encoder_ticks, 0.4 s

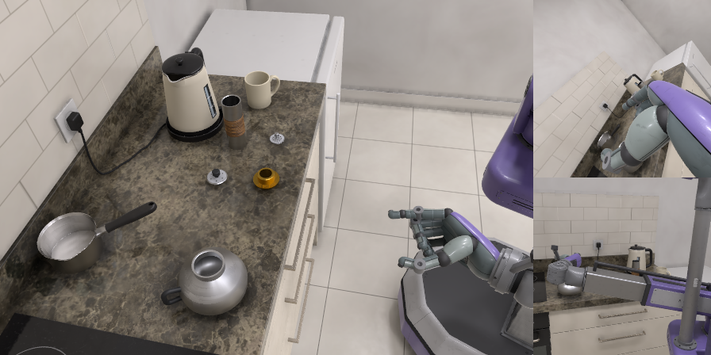R joints -99 101 203 91 100 -14, 176 695 354, 80 59 -7, 60 -80 2, 44, tips 15 5 122, 15 91 122, 6 37 87, -9 32 79, -19 32 71. Torso joints 620. Base. Camera 59 1138 946, 44 -53 -72, -81 -58 -7
925,3199,203,3081,3181,1889,44,15,5,122,15,91,122,6,37,87,-9,32,79,-19,32,71,620,0,0,2048

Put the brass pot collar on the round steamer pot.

1035,3158,108,3063,2926,1920,39,15,7,122,15,86,122,6,37,87,-8,32,78,-18,33,72,620,0,0,2048
